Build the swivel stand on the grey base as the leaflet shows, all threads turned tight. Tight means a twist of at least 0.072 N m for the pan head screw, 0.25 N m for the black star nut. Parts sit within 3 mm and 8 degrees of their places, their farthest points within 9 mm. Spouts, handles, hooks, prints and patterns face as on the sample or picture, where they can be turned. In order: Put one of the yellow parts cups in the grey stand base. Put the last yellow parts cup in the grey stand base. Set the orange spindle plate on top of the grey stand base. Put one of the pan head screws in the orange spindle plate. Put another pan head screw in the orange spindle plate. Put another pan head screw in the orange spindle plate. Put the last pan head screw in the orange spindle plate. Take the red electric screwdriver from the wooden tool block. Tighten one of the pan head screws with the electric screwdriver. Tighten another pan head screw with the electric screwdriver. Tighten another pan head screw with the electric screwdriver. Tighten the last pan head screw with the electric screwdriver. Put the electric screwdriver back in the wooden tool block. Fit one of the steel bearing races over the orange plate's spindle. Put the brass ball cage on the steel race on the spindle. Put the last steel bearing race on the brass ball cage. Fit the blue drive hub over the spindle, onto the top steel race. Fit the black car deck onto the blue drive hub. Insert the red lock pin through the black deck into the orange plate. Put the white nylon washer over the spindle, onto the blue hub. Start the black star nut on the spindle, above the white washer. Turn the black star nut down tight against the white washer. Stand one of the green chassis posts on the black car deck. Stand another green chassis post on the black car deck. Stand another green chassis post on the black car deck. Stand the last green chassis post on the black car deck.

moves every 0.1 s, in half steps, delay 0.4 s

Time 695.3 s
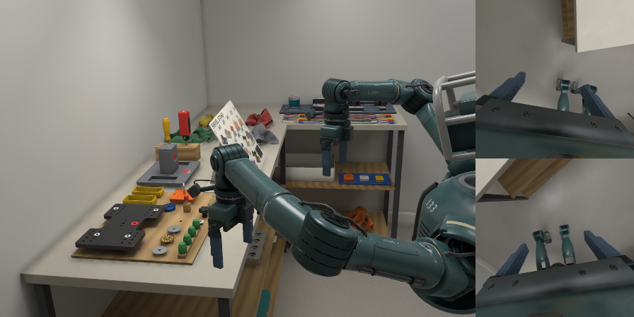C519 R565614554501600500552499585110e630572588 L494633473500600500551500586110e533591411

hold
R500498500 L500498500
R500490500e500490500 L500490500e500490500
R500480500e500478500 L500480500e500478500
R500470500e500468500 L500470500e500468500
R500462500e500462500 L500462500e500462500
R500454500e500458500 L500454500e500458500
R500446500e499456498 L500446500e501454502
R500452500e499458498 L500452500e501456502
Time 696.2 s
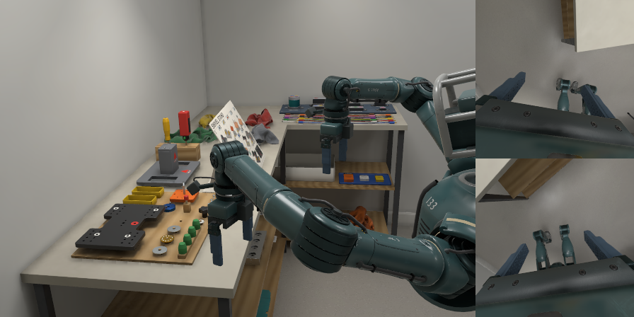C519 R565612554501600500552499585110e630570588 L494631473501600500551500586110e533589411

R500458500e500458500 L500458500e500458500
R500458500e500458500 L500458500e500458500
R500460500e500458500 L500460500e500458500
R500460500e500458500 L500458500e500460500
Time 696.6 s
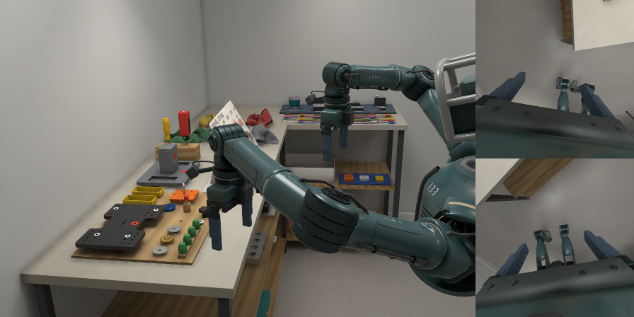C519 R565602554501600500552499585110e630561587 L494620473500600500551500586110e533580411

R500458500e500458500 L500458500e500458500
R500458500e500458500 L500460500e500458500
R500458500e500458500 L500458500e500458500
R500458500e500458500 L500458500e500458500
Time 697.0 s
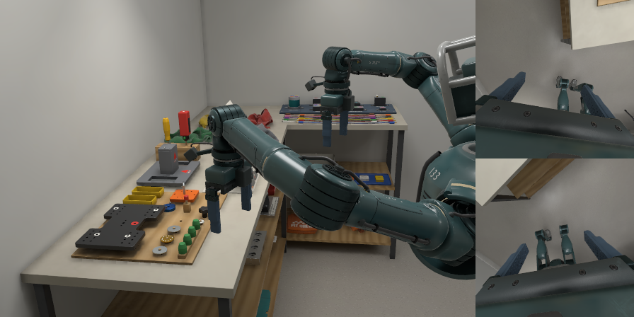C519 R565592554501600500552499585110e630552587 L494611473500600500551500586110e533571411

R500460500e500458500 L500460500e500458500
R500460500e500460500 L500460500e500460500
R500458500e500460500 L500458500e500460500
R500458500e500460500 L500458500e500460500
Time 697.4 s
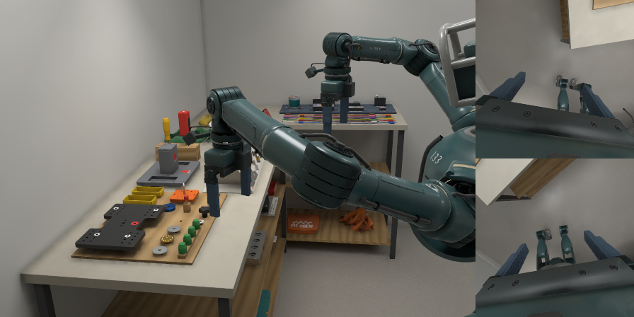C519 R565584554501600500552499585110e630543587 L494603473500600500551500586110e533561411

R500462500e500460500 L500460500e500460500
R500464500e500460500 L500464500e500460500
R500462500e501460502 L500462500e500460500
R500460500e501460502 L500460500e500460500
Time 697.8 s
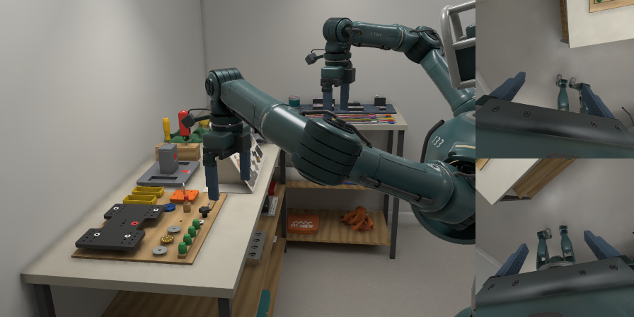C519 R565574554501600500552499585110e630534587 L494593473500600500551500586110e533553411

R500460500e500460500 L500460500e500460500
R500460500e500460500 L500462500e500460500
R500466500e501462502 L500466500e499462498
R500476500e501466504 L500476500e499468498
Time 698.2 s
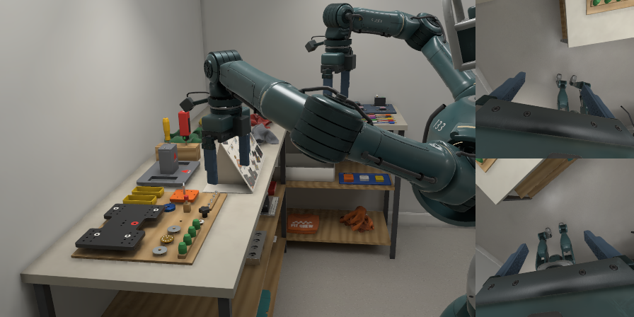C519 R565566554501600500552499585110e630525587 L494584473500600500551500586110e533544411

R500488500e501480502 L500488500e499482498
hold
hold
R500498500 L500498500
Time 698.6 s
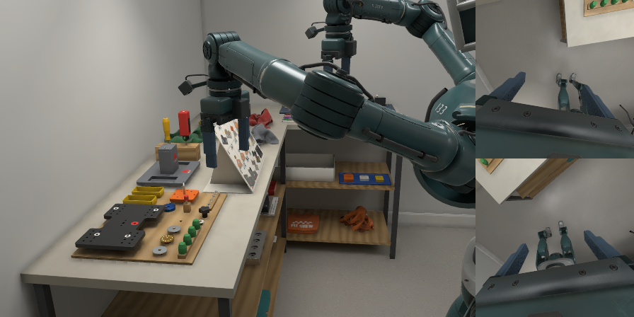C519 R565557554501600500552499585110e630516587 L494576473500600500551500586110e533535411

hold
hold
hold
R499500496498502501500
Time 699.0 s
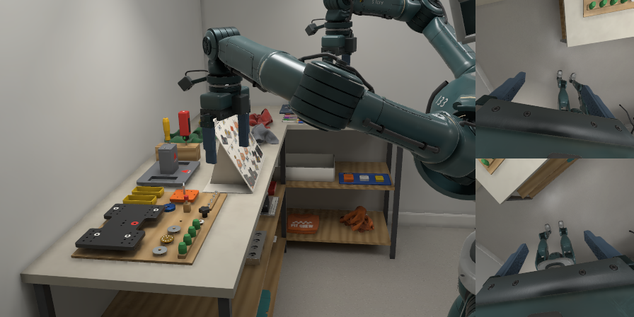C519 R565556554501600500552499585110e630514588 L494575473501600500551500586110e533533410

R497500490494504502500
R495500483489508504500
R493502477483512505500
R490500469479518507500
R487498460473522507500e506502506
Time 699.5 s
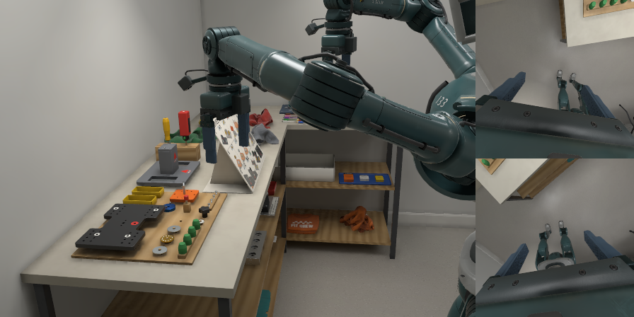C519 R565556554501600500552500585110e630514588 L494574473500600500551500586110e533533411

R485494452468526506500e508502506
R483488447461530504500e507506510
R482482443455536504500e509512514
R481472439450540501500e511512515
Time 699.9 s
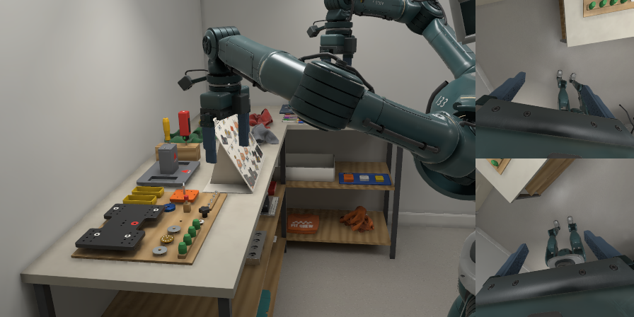C519 R564556550497599490558509581110e631515589 L494574473500600500551500586110e533533411

R479462440444544497500e512514517
R477450440438548490500e512514517
R474442445433550486500e512516517
R469430455427552481500e514518519
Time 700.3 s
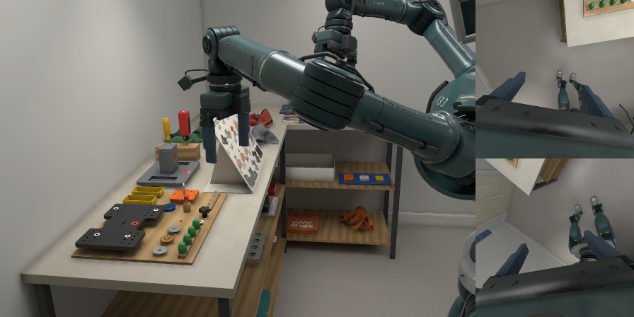C519 R560554538487592463575533557110e633516591 L494574473500600500551500586110e533533411

R466420467420554473500e515518520
R463412482414556466500
R460406500410556461500
R458406520405554457500
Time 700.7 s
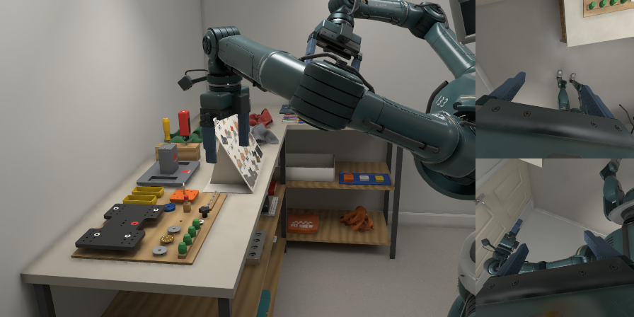C519 R555545526475573437588544516110e635519595 L494574473500600500551500586110e533533411

R454412542399550452500
R451422566393548448500
R452436587391546446500
R455454604386544446500
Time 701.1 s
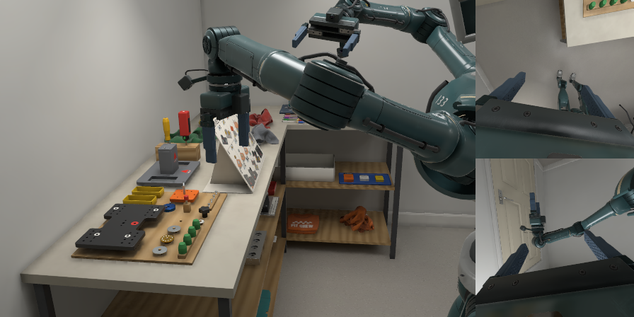C519 R548528520455535418589515458110e638523599 L494574473500600500551500586110e533533411

R461476617384542444500
R467502628382542445500e524522516
R475528634381544449500e521524514
R486550636380546452500e523524514
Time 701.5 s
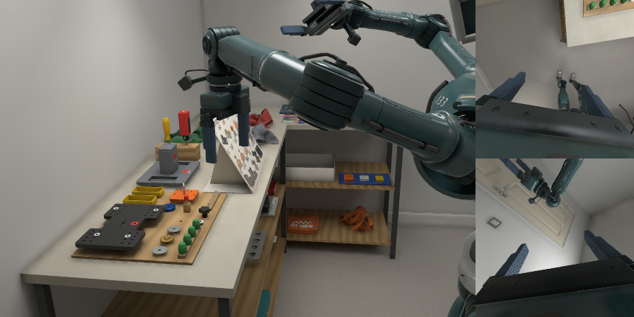C519 R536508534427492433556435448110e643528603 L494574473500600500551500586110e533533410

R502572632381546456500e525522513
R518590622384548459500e524520511
R534602615387554460500
R550610599391556461500
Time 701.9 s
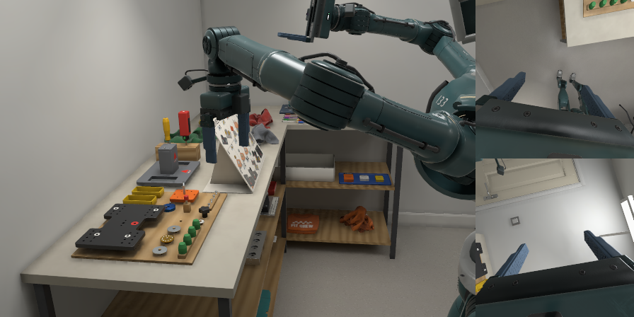C519 R530507557407482468517402505110e648533606 L494574473500600500551500586110e533533410

R568614583394560464500
R582614566401562466500
R591608549409564466500
R598596532418564467500
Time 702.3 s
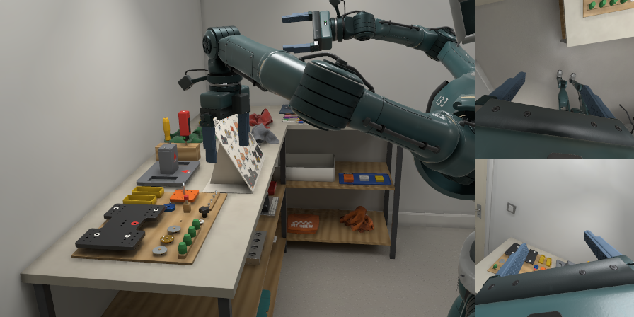C519 R532523584401506511505438579110e653538609 L494574473500600500551500586110e533533411

R603586516427562467500
R604574505435560466500
R604562497443558466500
R599548490452554467500
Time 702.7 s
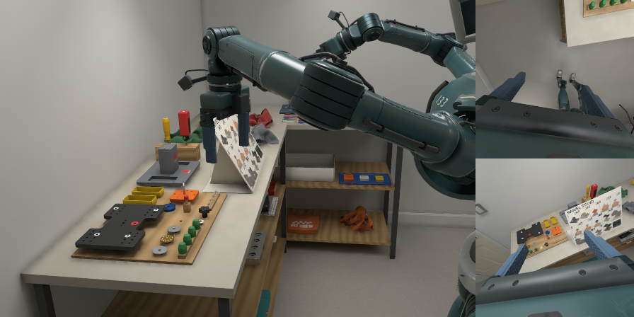C519 R550550602422553532544510589110e660542610 L494574473500600500551500586110e533533411

R596536484459548469500
R589526482465542469500
R580518481470538472500
R570512482477532474500
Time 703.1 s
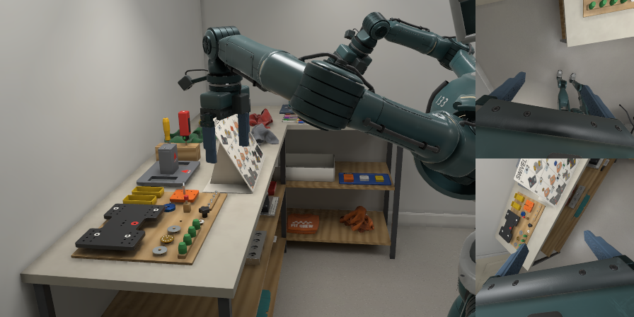C519 R573567603453584526582531548110e666545611 L494574473501600500551500586110e533533411

R560508485482526476500
R551504488485522480500
R541502489488518483500
R529500493492512488500
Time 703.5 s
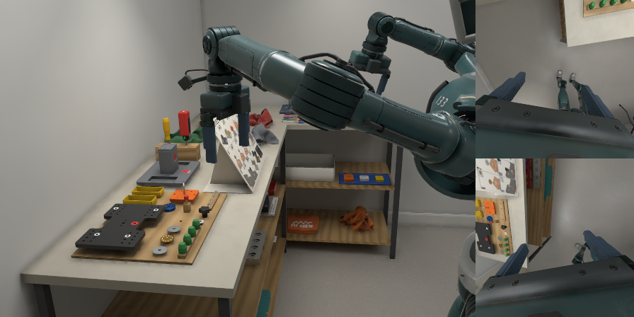C519 R592574599480597512598519511110e671548611 L494574473500600500551500586110e533533411

R520500496496508493500
R510500497499504496500
R504500499
hold
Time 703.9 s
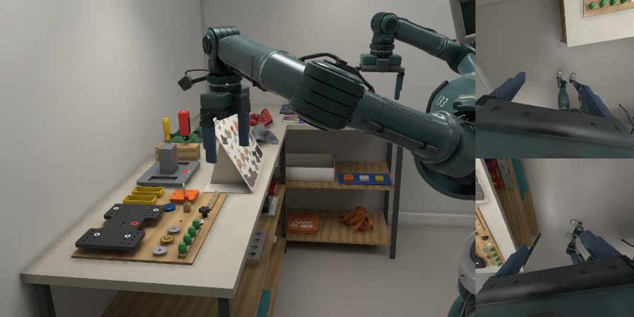C519 R604575596496600502600504493110e673549611 L494574473500600500551500586110e533533411

hold
hold
B500499501
B500498503
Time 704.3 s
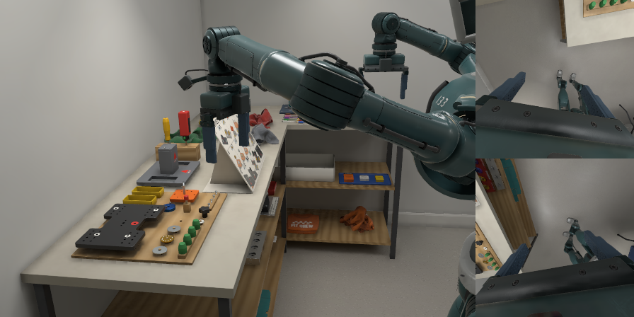C519 R606575595500600500599500489110e674549610 L494574473500600500551500586110e533533411

B500496506
B500493508
B500491511
B501489513
B501487516
B501485518
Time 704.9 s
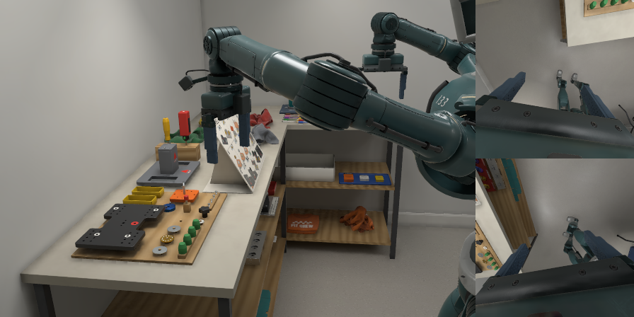C519 R606575596500600500600500490110e673549611 L495574472500600500550500586110e534533410

B500484520
B501482523
R500500500 B501480525
B501478527
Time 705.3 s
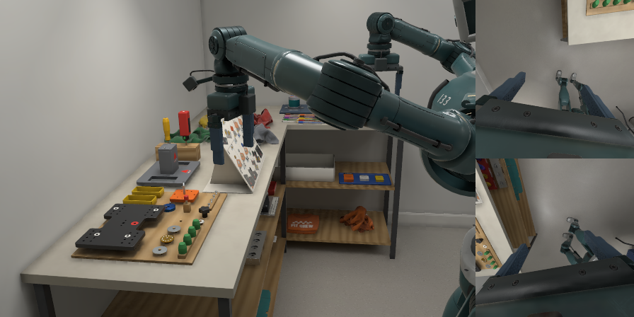C519 R603575599500600500600500494110e670549617 L498574471501600500547500588110e539533410

B501476530
B502474532
B502473533
B501472535
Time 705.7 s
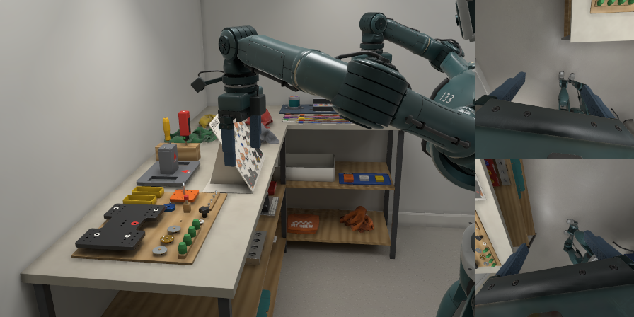C519 R599575603500600500600500501110e664549626 L503574468500600500540500592110e548533411

B501470537
B502469539
B503467541
B502466542
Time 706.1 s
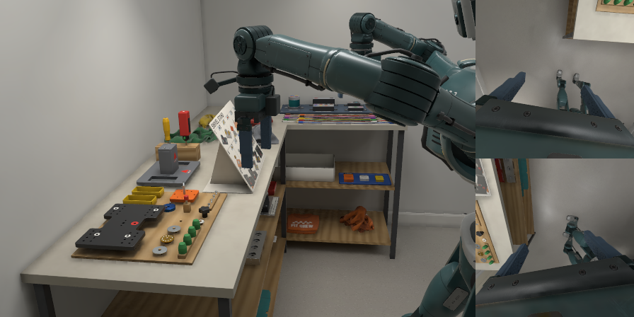C519 R592575609500600500599500511110e656549637 L510574465500600500531500595110e560533412

B502465544
B502465545
B503463546
B503462546
